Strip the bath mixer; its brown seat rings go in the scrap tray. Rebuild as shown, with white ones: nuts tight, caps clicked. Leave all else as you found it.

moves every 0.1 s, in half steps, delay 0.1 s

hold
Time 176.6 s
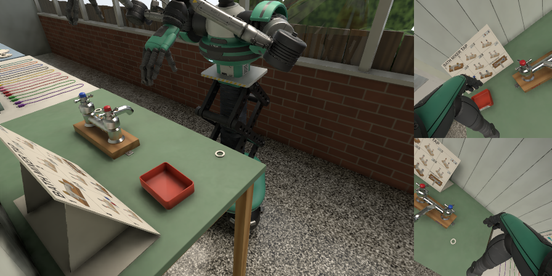C535 R379535519500600499437499422096t515488623i521606624m504606625r487607622l472604602e407542602 L462562430500600500563500578096t515512623i521394624m504394625r487393622l472396602e555550434

L500490500
L500474500
L500470500
hold
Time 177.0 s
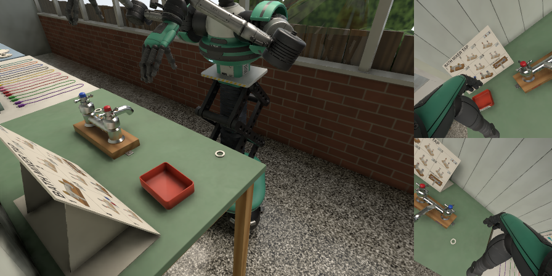C535 R379535519500600499437499422096t515488623i521606624m504606625r487607622l472604602e407542602 L462558430500600500563500578096t515512623i521394624m504394625r487393622l472396602e554548434

hold
hold
R500500500 L502502499
R499512498e495522491 L500514500e489532499
R499530498e488548480 L498532499e476566496
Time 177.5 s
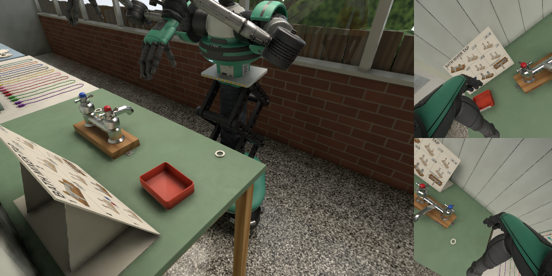C535 R379536519500600499437499422096t515488623i521606624m504606625r487607622l472604602e407543601 L463558430500600500563500578096t515512623i521394624m504394625r487393622l472396602e553550434

R497552497502500499500e485568477 L498552499501500498500e469592494
R497558497502500499500e486574481 L497560497e469596494
R499554496e486570481 L499554498e472590495
R502544499e486566481 L500546500e474580495
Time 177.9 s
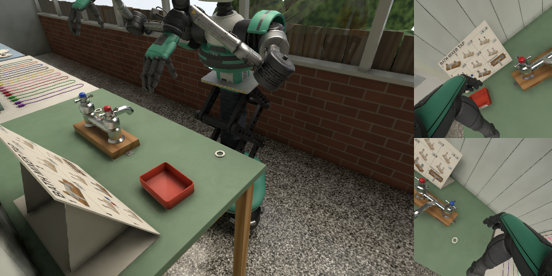C535 R378547518500600500437500422096t515488623i521606624m504606625r487607622l472604602e404557598 L462570429501600501563499578096t515512623i521394624m504394625r487393622l472396602e547569433

R503538503e486564479 L503538503e472574495
R504530505e484564471 L503530503e467570495
R503514503500500500500e485550467 L503512503498500501500e466554499
R503500503e489526476 L501498502e478528502
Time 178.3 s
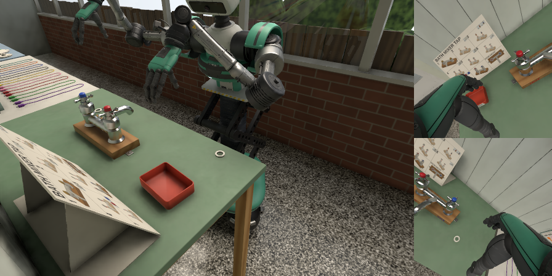C535 R378554519500600500437500422096t515488623i521606624m504606625r487607622l472604602e401570592 L462577429500600500563500578096t515512623i521394624m504394625r487393622l472396602e541583432

hold
R503498503
hold
R498502499500500500500
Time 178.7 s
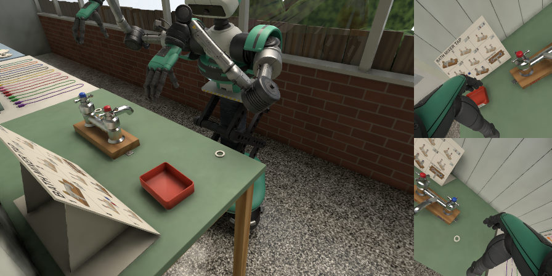C535 R379553520500600499437499422096t515488623i521606624m504606625r487607622l472604602e401570591 L463575430500600500563500578096t515512623i521394624m504394625r487393622l472396602e540583432

B501494499
B504481497
L497500503500500500500 B508466494
B511454492
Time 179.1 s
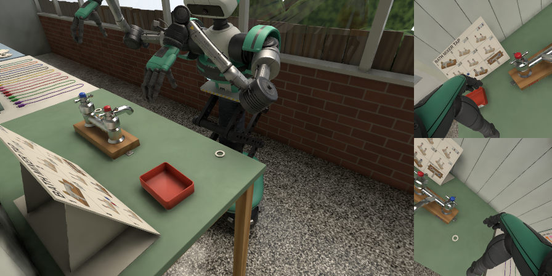C535 R374552523499600500437499423096t515488623i521606624m504606625r487607622l472604602e395570595 L457576433499600500564500577096t515512623i521394624m504394625r487393622l472396602e533583435

B512447491
B511447492
B509455493
B507468494
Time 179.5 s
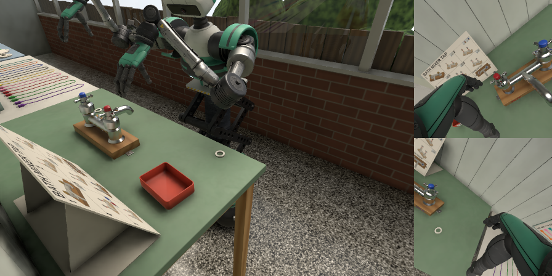C535 R351554537500600499435500424096t515488623i521606624m504606625r487607622l472604602e377570608 L432576445501600500565500576096t515512623i521394624m504394625r487393622l472396602e511584444

B504484497
R510496493
hold
hold
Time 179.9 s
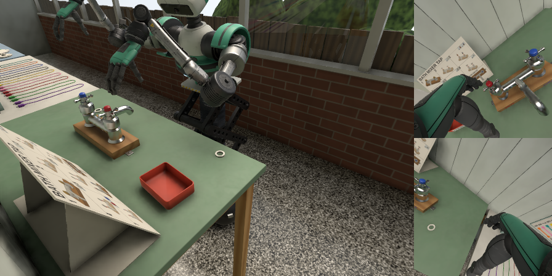C535 R349553539500600499435499424096t515488623i521606624m504606625r487607622l472604602e374570610 L430576446500600500566500575096t515512623i521394624m504394625r487393622l472396602e507583446

hold
hold
hold
hold
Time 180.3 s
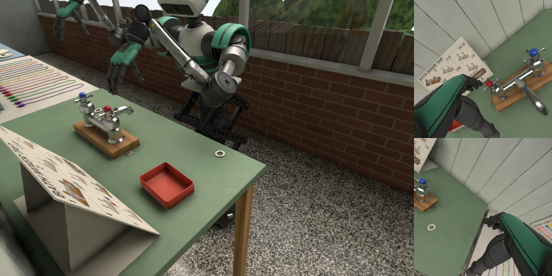C535 R348553540500600499434499424096t515488623i521606624m504606625r487607622l472604602e373570610 L429576447500600500566500575096t515512623i521394624m504394625r487393622l472396602e507584446

hold
hold
hold
R499500498
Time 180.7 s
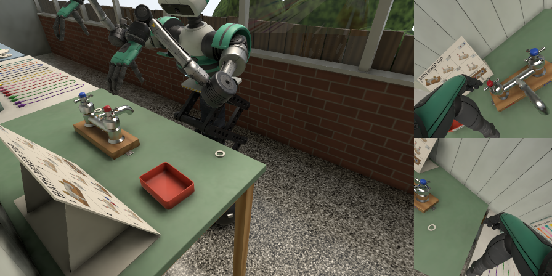C535 R349553539500600499435499424096t515488623i521606624m504606625r487607622l472604602e374570610 L429576447500600500566500575096t515512623i521394624m504394625r487393622l472396602e507584446

R504502486500494500500
R511504466499486498500e496498485
R521508440499476496500e493492475
R531510417497466497500e490488465
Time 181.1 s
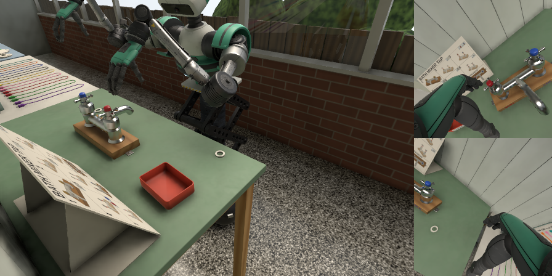C535 R351554533501600499442500419096t515488623i521606624m504606625r487607622l472604602e373569607 L429576447500600500566500575096t515512623i521394624m504394625r487393622l472396602e507583446

R542514399497458497500e488486456
R553514386498452499500e488480443
R564514380498450499500e491470438
R573510382498452501500e495462439
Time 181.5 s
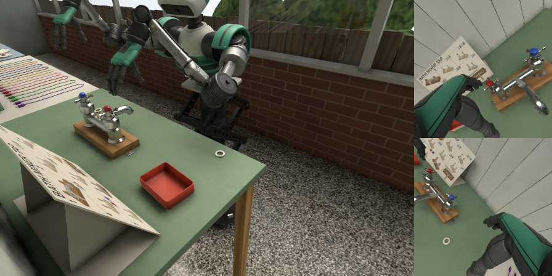C535 R361557510503600499471500404096t515488623i521606624m504606625r487607622l472604602e370565596 L429576446500600500566500575096t515512623i521394624m504394625r487393622l472396602e507583446

R576514394498456501500e499460444
R571512404499462502500e503460449
R562512418499468502500e505462459
R551512436499474502500e507462465
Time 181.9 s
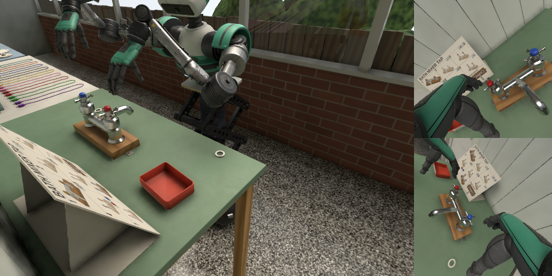C535 R376560491502600501498501400096t515488623i521606624m504606625r487607622l472604602e371557585 L429576447500600500566500575096t515512623i521394624m504394625r487393622l472396602e507584446

R537508454499482502500e506474478
R524504473499490502500e504482486
R511502487498496501500e502492493
R503500495498498501500e501498502
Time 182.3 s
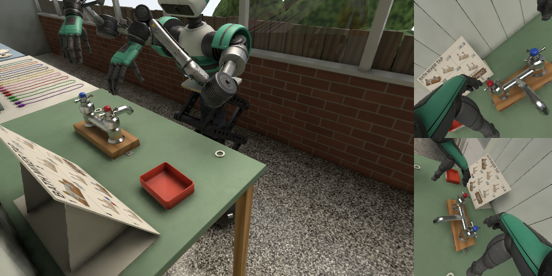C535 R381561484500600500507500400096t515488623i521606624m504606625r487607622l472604602e372553581 L429576447500600500566500575096t515512623i521394624m504394625r487393622l472396602e507584446

R500500500
hold
hold
L500498500500502500500
L498498501499510496500e507488496
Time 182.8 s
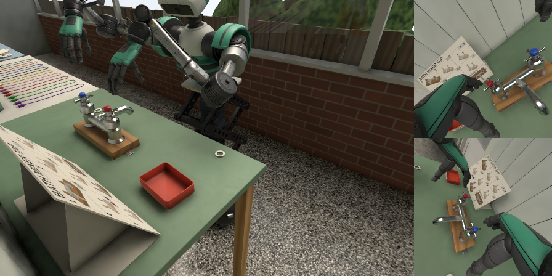C535 R381561484500600500507500400096t515488623i521606624m504606625r487607622l472604602e372553581 L429576447500600500566500575096t515512623i521394624m504394625r487393622l472396602e507584446

L496494501495524491500e516470489
L496492499496540485500e525452487
L499488496497550482500e535436484
L504482491500556485500e550426486
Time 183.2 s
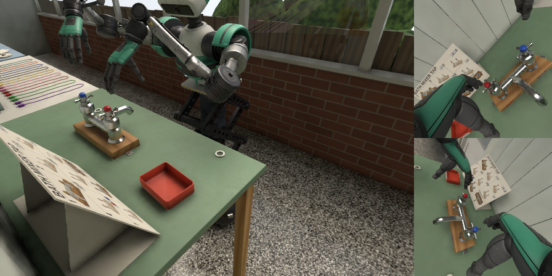C535 R381561484500600500507500400096t515488623i521606624m504606625r487607622l472604602e372553581 L429575446509599496582495556096t515512623i521394624m504394625r487393622l472396602e511574444

L510478485504558491500e555426489
L515466479508554498500e563426495
L520460474510546506500e562436499
L521452471510536514500e566442505
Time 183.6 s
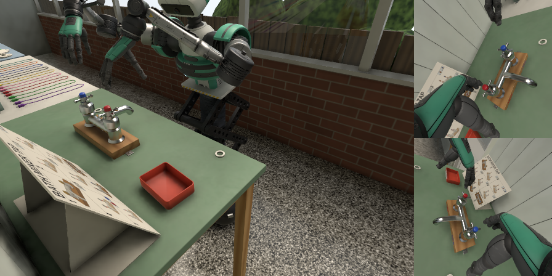C535 R381561484500600500507500400096t515488623i521606624m504606625r487607622l472604602e372553581 L431569442511599495597490522096t515512623i521394624m504394625r487393622l472396602e523560443

L520454474509528518500e554456506
L515460479509518516500e543468507
L509474487505510511500e528486505
Le509494502
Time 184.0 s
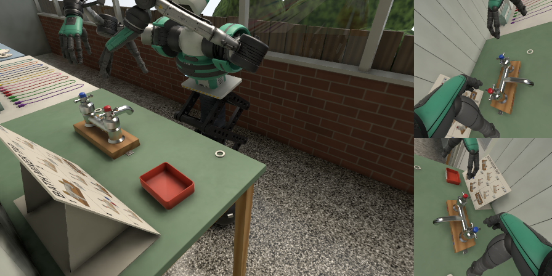C535 R381561484500600500507500400096t515488623i521606624m504606625r487607622l472604602e372553581 L434561438501600500600499508096t515512623i521394624m504394625r487393622l472396602e531553444

hold
L500500500
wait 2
Ri499500500m500493500r500499500
Ri497500500m500467494r500480501l501492504
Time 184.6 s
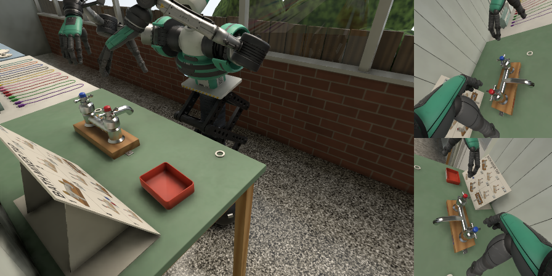C535 R381561484500600500507500400096t515488623i521606624m504606625r487607622l472604602e372553581 L434561438500600500600500507096t515512623i521394624m504394625r487393622l472396602e532553444

Ri495500500m501445473r501448487l503463506
Ri495500500m502449457r502437457l507439486
Rm502472461r502458447l506447460
Rr502486461l505474456
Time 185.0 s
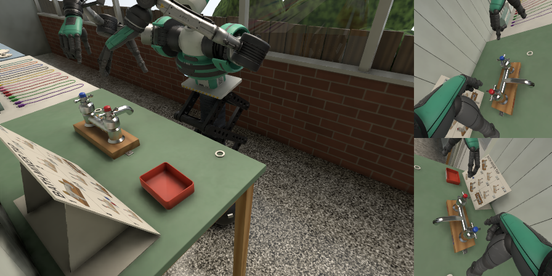C535 R381561484500600500507500400073t515488623i516605624m505547591r489544594l476551600e372553581 L434561438500600500600500507096t515512623i521394624m504394625r487393622l472396602e532553444

Rm500498492r501499487l501496474
Rm500500495r500500498l500500492
Rm500500496r500500498
Rl500500498 Lm500502500
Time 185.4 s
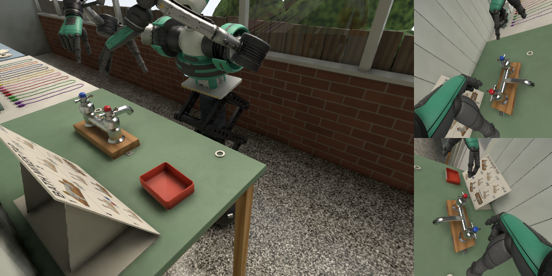C535 R381561484500600500507500400072t515488623i515605624m506543576r490539569l479539564e372553581 L434561438500600500600500507096t515512623i521394624m504394625r487393622l472396602e532553444

Li498500500m500519499r500511501l500502501
Rr500500499l500500498 Li496500500m500544485r500542494l502524507
Rr500501499l500500498 Li495500500m501555462r502563467l506554496
Lm502541456r503551448l507561468
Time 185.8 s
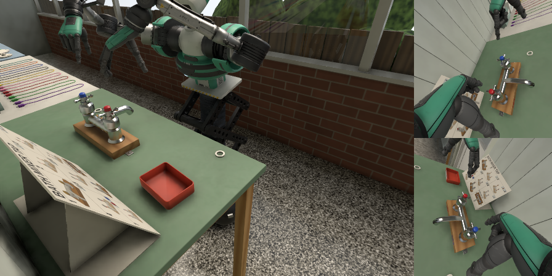C535 R381561484500600500507500400072t515488623i515605624m506543575r490540567l479539562e372553581 L434561438500600500600500507086t515512623i518395624m504428617r487423620l473411608e532553444

Li498500500m502518469r502523457l505539455
Lm501504488l501510465
Lm500501494l500499484
Lm500500495r500500498
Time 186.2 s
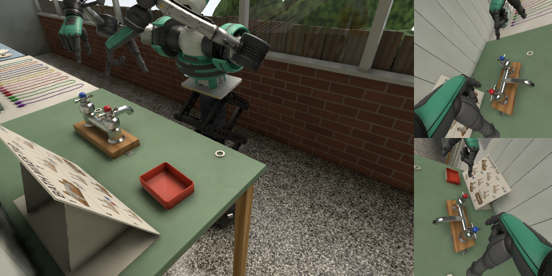C535 R381561484500600500507500400072t515488623i515605624m506543575r490540566l478539560e372553581 L434561438500600500600500507072t515512623i515395624m506457579r490460571l478461564e532553444

Lr500499496l501500497
Lr500500498
R500506492t500505502i500489502 L491506498t500495501i500505501r500500497
R497520476t500511502i500483502 L476520496t500489502i500510502
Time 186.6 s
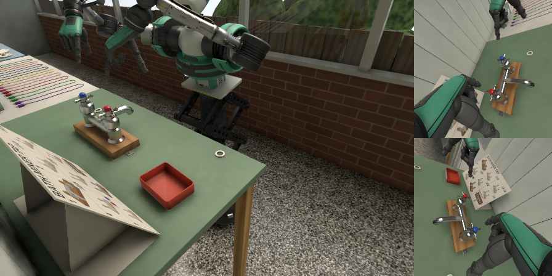C535 R381561484500600500507500400071t515488623i515605624m506543575r490540566l478539560e372553581 L434561438500600500600500507072t515512623i515395624m506457574r490460568l479461560e531553444

R496536455t500511501i500484501 L458536491t500488501i500512501
R492546440t500512500i500489500 L442546485t500487500i500513500
R494552433t500510500i500489500 L435552483501500502500t500490500i500511500
R494552433t500511500i500488500 L434552485t500489500i500512500
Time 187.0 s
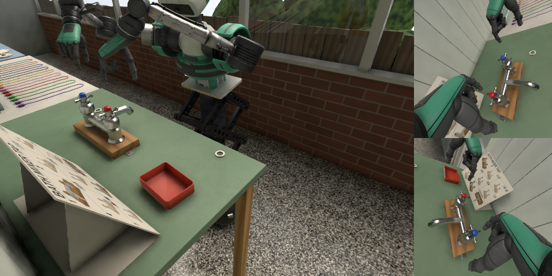C535 R380568474500600500507500400047t515502625i515586626m506543575r490540566l479539560e373555573 L425568436501600500600499507048t515497625i516411625m506457574r490460566l479461560e524555443

R495544443t500511500i500489500 L445544488t500487500i500512500
R496532457t500510500i500495500 L458532491t500489500i500512500
R497520476t500510500i500494500 L474520495t500490500i500507500
R499508490t500509500 Lt500492500i500505500
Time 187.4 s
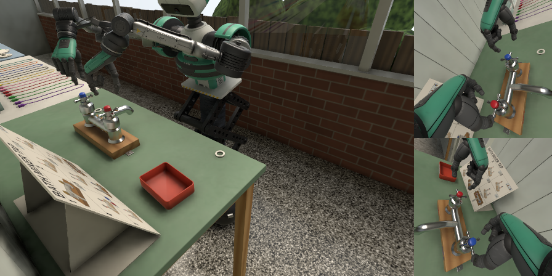C535 R379577463500600501507501400029t515515625i515574626m506543574r490540566l479539560e374558566 L414577433500600500600500507027t515483625i516425625m506457574r490460566l479461560e516558444

Rt500502499i500494499l500500499 Lt500499499i500504499
Rt501512497i502484496m500500497r500500498l501500498 Lt501489498i501516497m500500498r500499498l500500498
Rt500503500i499500500m500501500r500499500l500500499 L500498500t500499500i500501500m500500501r500499500l500500499
Rt500507499i500496499m500500499r500500499 Lt501489498i501508498m500500499r500500499l500500499
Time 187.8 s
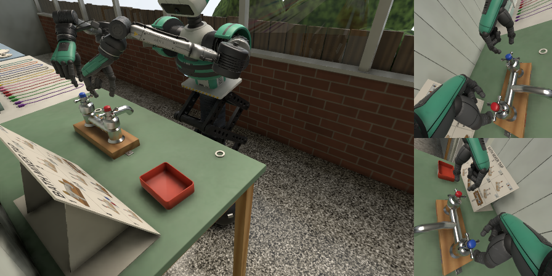C535 R379578462500600500507500400013t516525623i516562624m506543573r490540565l479539559e374558565 L413578433500600500600500507014t516475624i516436624m506457573r490460565l479461559e516558444

R500502500t499497501i499508502m500500502r500500501 L500502500t499503501i499493502m500500501r500500501l500500501
R502514499m500500501 L500514500i499495501e510500499
R501530498498500499500e496510507 L500530500501500502500
R501542498496500499500 L498542501499502502500
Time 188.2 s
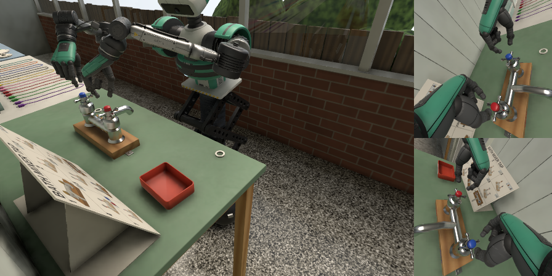C535 R379580462500600500507500400017t515524624i515569626m506544574r490540566l478539559e374559566 L413580433499600500600501507017t515475624i515431625m506457574r490460566l478461559e517559443

R499542498 L498546501499502504500
R499540498496500499500 L498542501
R499532498 L500534500
R502516499 L501518502
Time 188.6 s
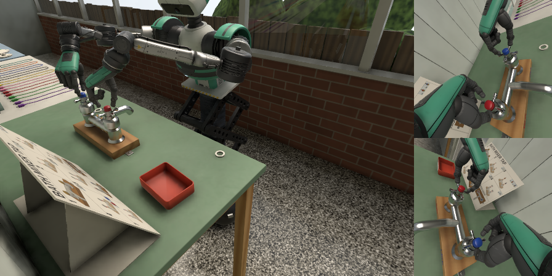C535 R379588461501600497507497400018t515523624i515570626m506544574r490540566l478539559e373563568 L413588433497600500600503507018t515476625i515429625m506457574r490460566l478461559e519563443

R502506499 L501506502
hold
hold
R498498501t500503500i499496500 Lt500496500i500503500
R497498503t500505500i500494500 L501500502t500494500i500505500
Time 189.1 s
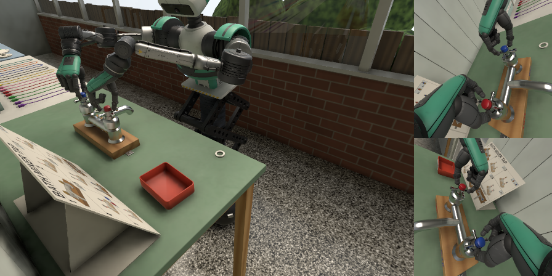C535 R379590461501600497507497400018t515523624i515570626m506544574r490540566l478539559e373563568 L413590433497600500600503507018t515476625i515430625m506457574r490460566l478461559e519563443

R499498502i500494500 Lt500494500
Rt500504500i500493499 Lt500495500i500505500
Rt500504500i500494500 Lt500500499i500505500
Ri500499500 Lt500501500i500505500
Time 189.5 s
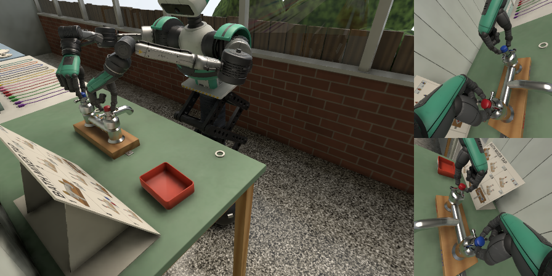C535 R379589462501600497507497400010t515529624i515563626m506544574r490540566l478539559e373563568 L413590433497600500600503506010t515471625i515435626m506457574r490460566l478461559e520563443

Rt500505499i501493498
Rt502517494i504481492m500500497r500500498l501501498 Lt501486497i501512496m500500499r500500499l501500499
Rt503528488i506470486r500500497 Lt503474491i504523490m500500497r500500497l501500497
Rt504531486i506468484m500500497l501501497 Lt504465485i506531484
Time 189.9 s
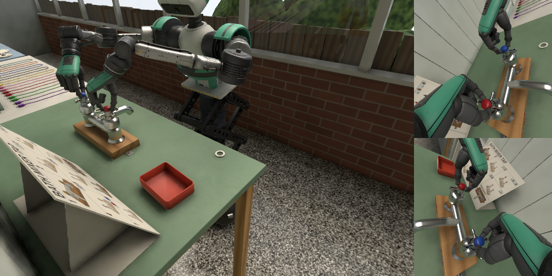C535 R379590461501600497507497400006t515531624i516561625m506544572r490540564l479539558e372563569 L412590433497600500600503507008t515470624i516439625m506457573r490460565l479461558e520563443

Rt504531487m500500497r500500497 Li506529485m500500497r500500497l501500497
Rm500500497r500500497l500500498 Li506529485m500500497r500500497l501500498
Rm500500497r500500497l500500498 Lm500500497l500500498
Rm500500497r500500497l500500498 Lm500500497r500500497l500500498
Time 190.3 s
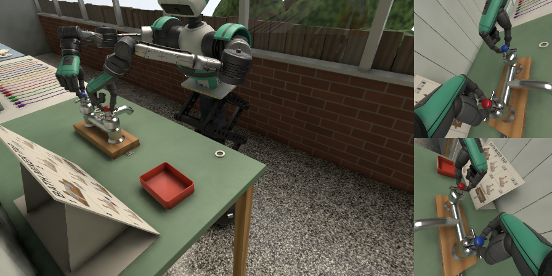C535 R379590461501600497507497400005t515532624i516560625m506544568r490540560l479540555e372563569 L413590433497600500600503507006t514469624i516440625m506456569r490460561l479461555e520563442

hold
Ri506470485m500500497r500501497l500501498 Lm500500497r500499497l500499498
hold
Rm500500497l500501498 Lm500500497r500499498l500499498
Rr499501499
Lm500499498r500499498l500499499
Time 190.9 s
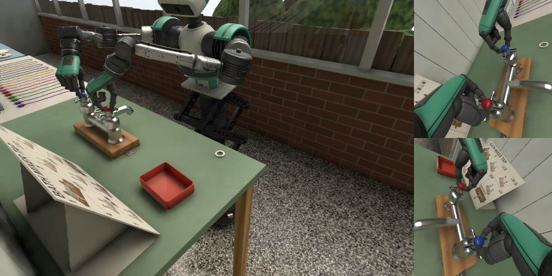C535 R379590461501600497507497400005t515532624i516560625m506544564r490541557l478541552e372563569 L413590433497600500600503507006t514469624i516440625m507456564r490459557l478460552e520563442

Rt503524491i504476490m500501499 Lt503475490i504523490r500499499
R502498501t501508498i501492498m500501500r501500500 Lt501491498i501508498m500500501r500500501
R502500501t500499500i499500500m500500501 L501500504t500501500i499500500r500501501l500501501
Rt500499500i498501500 Lt500501500i496499500
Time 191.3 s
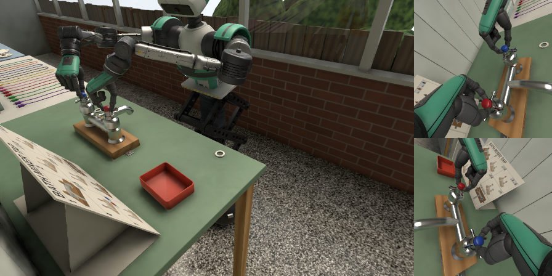C535 R379590461501600496507496400008t515530624i516562626m506545564r491542557l478541551e372563569 L413590433497600500600503507008t514470624i517438625m507456564r490459557l478459552e520563442

Rt500499499i499501499 Lt501501499i499499499
Rt500498500i499501499 Lt501501499i499499499
Rt500495500i499505499m500499501r500499502l500499501 Lt501506500i499495500m500500501r500500501l501500501
Rt501493501i500507500m500499505r499499504l501498503 Lt501507500i499492500m500499503r500500503
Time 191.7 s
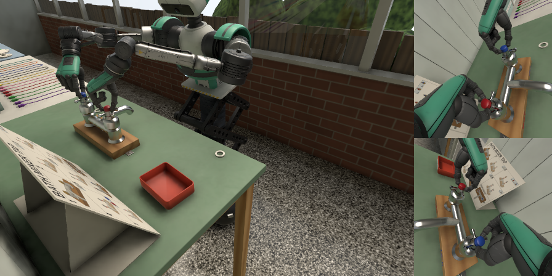C535 R379590462501600497507497400012t514527624i515565625m506544565r491541557l478541552e372563569 L413590433497600500600503506012t514473624i515435625m507456565r490459558l478460552e520563442

Rt501495501m500500504l500499505 Lt501505501m500500504r500501504l501501505
Rm500500503r499501505l500499504 Lt500501500i500497500
Rt499500500m500500505 Lm500500505
Rt500501500m500500505r500501503l500500502 Lt500499500m500500505r500500502l500500502
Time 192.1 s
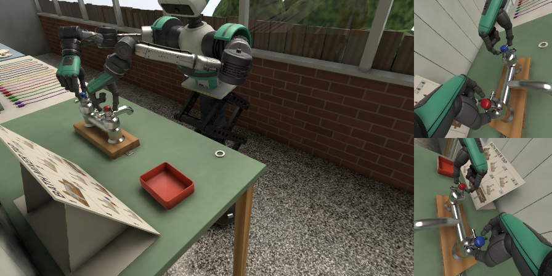C535 R379590462501600497507497400019t515523625i515570625m507543570r490541563l478539556e372563569 L413590433497600500600503506020t515477624i515429625m507456569r491460562l479461557e520563442

Rr500500502 Li500501500m500501504l500500502
Rm500500502l501500502 Lm500500502r500500502
Rr500499501 Lr500500502l500500502
R502498499r500499501 L499498502501498502500l500500501
R504496501l500500501 L499496502r500500502
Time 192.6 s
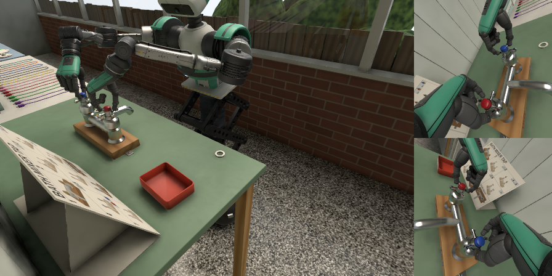C535 R379590461501600497507497400018t515523625i515571625m507543574r490541565l479539559e372563568 L413590433497600500600503507019t515477624i515430625m507456574r491460565l479461560e520563442

hold
R502498501499500502500 L501496502498500501500
R500498500 L501498502
hold
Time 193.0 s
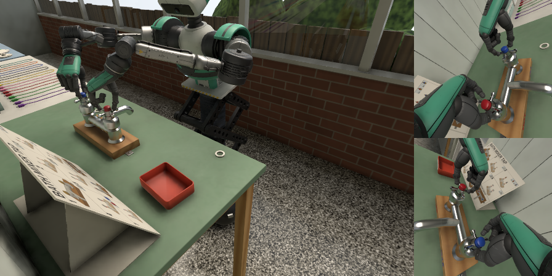C535 R379589462500600496507496400018t515523625i515571625m507543574r490540566l479539559e372563569 L412590434496600499600504507019t515477624i515430625m507456574r491460566l479461560e520563442

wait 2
Rt500504500i500498501 Lt500497500i500502500
R500500500t500506500i500497501 L502500499t500496500i500504500
Ri500496500 Lt500496500
Rt500505500i500493500 Lt500496500i500504500
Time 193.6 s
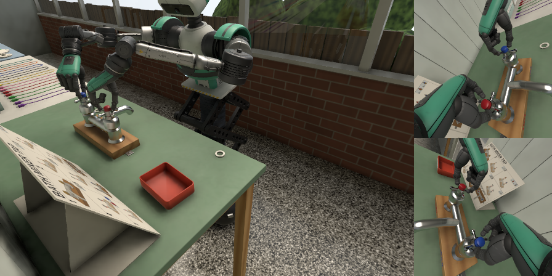C535 R379589461500600496507496400013t515528625i516568626m507543574r490540566l479539559e372563569 L413590433496600499600504507014t515473624i515433625m507456574r491460566l479461560e520563442

Rt500500499i500494500 Lt500496500i500504500m499500501
Rt500499500i500494500 Li500504500
Rt500499500i500493500 Lt500501500i500504500
Rt501508498i501491497 Li500504500
Rt502519495i503482493m500500497r500500497l501500498 Lt501492498i501506498m500500499
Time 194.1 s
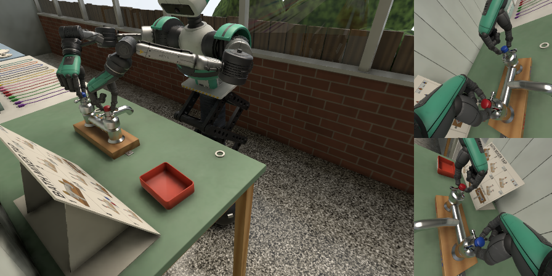C535 R379589461500600496507496400009t515528625i515561626m507543574r490540566l479539559e372563569 L413590433496600499600504507011t515472624i515437626m506456574r491460566l479461560e520563442

Rt503527490i505475488 Lt502479494i503518493m500500497r500499498l500500498
R502500501m500500497r500500497l501500497 Lt503468488i505528487r500500497l501500497
Rt503526490i505475489m500500497r500500497l501500497 Lt503467486i505529486m500500497
Rt504529489i506472487m500500497 Li505529486m500500497r500500497l501499497
